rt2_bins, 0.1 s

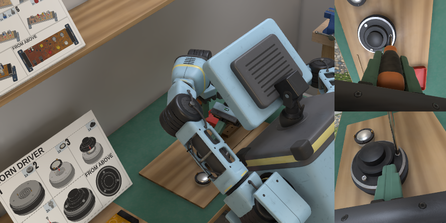R 489 -89 68, 0 85 -53, 100 1 1, 0. L 506 -48 201, -1 0 -100, 95 -33 -1, 29. Base. Camera -457 1145 1360, 55 -58 -60, -76 -64 -7

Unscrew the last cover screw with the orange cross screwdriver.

0 128 128 128 128 128 128 255 128 128 128 128 128 128 255 128 128 128
